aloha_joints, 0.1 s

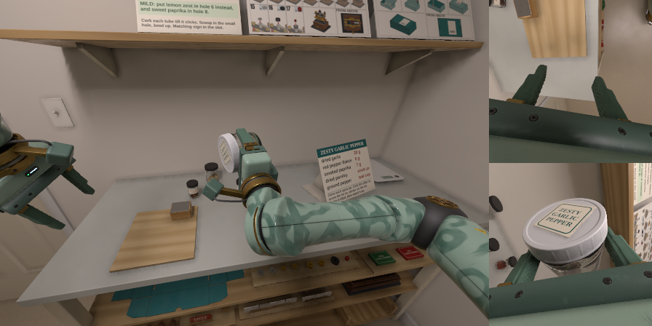R joints 86 28 -82 127 131 107 -42, 551 -47 333, 98 15 14, -14 -2 99, 84. L joints 115 65 -83 115 132 -113 -19, 475 297 268, 31 -8 -95, -91 27 -32, 66. Torso joints 304. Base. Camera 170 -11 507, 87 -10 -48, -12 -99 0
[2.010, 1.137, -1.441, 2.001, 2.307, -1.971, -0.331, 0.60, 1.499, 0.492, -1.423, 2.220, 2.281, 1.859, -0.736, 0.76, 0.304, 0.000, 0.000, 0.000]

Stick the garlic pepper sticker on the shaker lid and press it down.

[2.010, 1.137, -1.441, 2.002, 2.307, -1.971, -0.330, 0.60, 1.495, 0.494, -1.424, 2.220, 2.272, 1.852, -0.730, 0.67, 0.304, 0.000, 0.000, 0.000]
